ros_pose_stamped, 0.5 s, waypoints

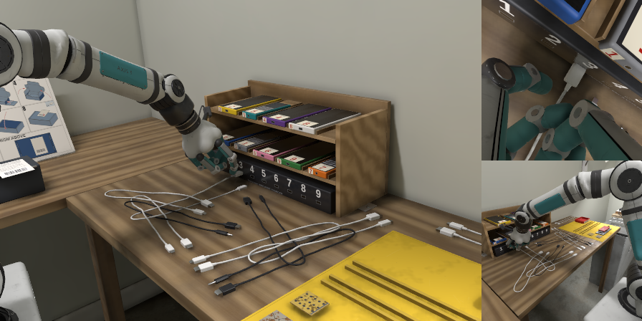R 650 206 36, 51 -1 -86, -16 -98 -8, 28, tips 0 -28 141, -21 6 90, 14 19 147, 14 2 114, 8 -7 116. Base. Camera 159 -779 459, 45 82 -34, 86 -50 -7
pose: {position: {x: 0.6504, y: 0.2059, z: 0.0364}, orientation: {x: -0.961, y: 0.091, z: -0.262, w: 0.019}}
gripper: {position: 0.0278}
thumb: {thumb_x: 0.0000, thumb_y: -0.0279, thumb_z: 0.1414}
index: {index_x: -0.0213, index_y: 0.0064, index_z: 0.0898}
middle: {middle_x: 0.0140, middle_y: 0.0192, middle_z: 0.1468}
ring: {ring_x: 0.0138, ring_y: 0.0019, ring_z: 0.1138}
little: {little_x: 0.0082, little_y: -0.0070, little_z: 0.1159}
base: {forward: 0.0000, left: 0.0000, turn_left: 0.000}

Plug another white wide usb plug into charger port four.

pose: {position: {x: 0.6324, y: 0.2024, z: 0.0510}, orientation: {x: -0.968, y: 0.092, z: -0.232, w: 0.016}}
gripper: {position: 0.0325}
thumb: {thumb_x: 0.0000, thumb_y: -0.0329, thumb_z: 0.1455}
index: {index_x: -0.0197, index_y: 0.0061, index_z: 0.0936}
middle: {middle_x: 0.0142, middle_y: 0.0193, middle_z: 0.1468}
ring: {ring_x: 0.0108, ring_y: -0.0128, ring_z: 0.0999}
little: {little_x: 0.0153, little_y: 0.0046, little_z: 0.1005}
base: {forward: 0.0001, left: -0.0002, turn_left: 0.000}
